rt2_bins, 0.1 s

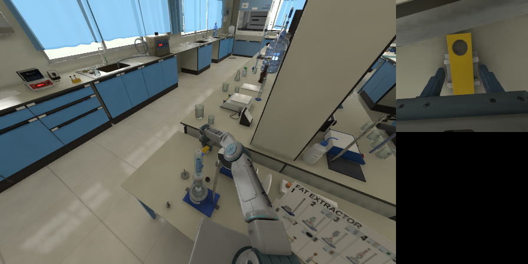R 700 349 24, 17 -5 -98, -33 -94 -1, 62. Base. Camera 2 178 843, 70 25 -67, 34 -94 0

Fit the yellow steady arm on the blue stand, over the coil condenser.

0 128 128 128 128 128 128 204 128 128 128
